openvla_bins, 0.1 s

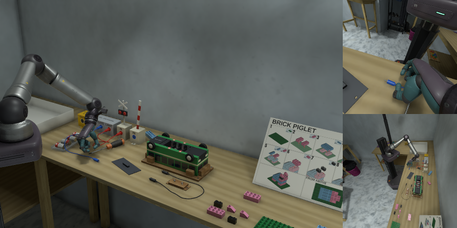R -381 182 1942, 32 94 10, -63 29 -72, 14, tips 18 27 106, 17 68 107, 7 44 74, -10 40 66, -21 39 60. Base. Camera 943, 0 -93 -37

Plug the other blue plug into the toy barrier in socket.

130 136 129 128 128 128 32 128 126 129 127 130 130 127 128 129 127 128 129 128 128 128 128 128 128
